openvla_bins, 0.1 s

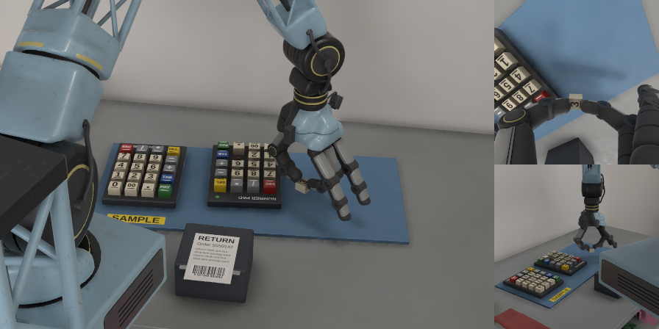R 108 35 1545, -1 82 57, 77 38 -52, 15, tips 0 -22 158, 30 111 168, 0 17 160, -30 110 168. Camera 998, 3 -81 -58

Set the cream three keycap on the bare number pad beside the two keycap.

120 122 135 129 98 106 1 128 129 128 128 128 128 128 127 127 128 126 129
